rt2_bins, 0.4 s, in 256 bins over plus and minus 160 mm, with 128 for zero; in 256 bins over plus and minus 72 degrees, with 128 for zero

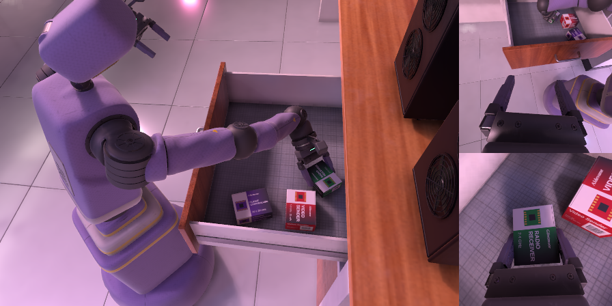R 483 -339 591, -14 -74 -66, -98 18 1, 63. L 353 173 833, 34 -73 -59, -91 -42 1, 68. Camera 46 -589 1405, 31 49 -82, 76 -64 -10

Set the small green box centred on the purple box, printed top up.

0 125 129 145 128 128 126 24 128 128 128 128 128 128 0
